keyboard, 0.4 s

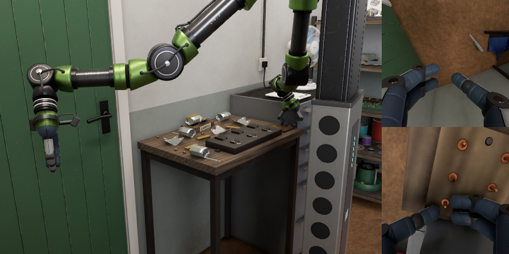R 510 548 1864, 0 100 0, -91 0 41, 13, tips 0 -15 129, 12 14 131, -12 14 130. L -392 375 951, 0 100 0, 30 0 -95, 17, tips 0 17 146, 12 -17 147, -12 -17 147. Base. Camera 558, -1 28 96, 100 2 0

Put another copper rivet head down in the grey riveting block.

R> x13 thumb 0 6 0 index 0 -7 -1 middle 0 -7 -1
